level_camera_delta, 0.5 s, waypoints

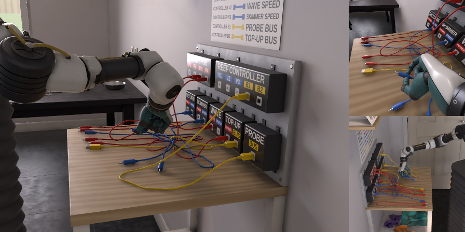R -93 310 952, -49 86 9, 34 9 94, 1, tips 17 34 106, 18 57 108, 6 44 63, -10 42 56, -22 42 51. Base. Camera 373, 0 26 97, 100 -1 0

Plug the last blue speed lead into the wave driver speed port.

R512487520476567510499t502513493i503487491m500500500r500502499l501499501 B500500500
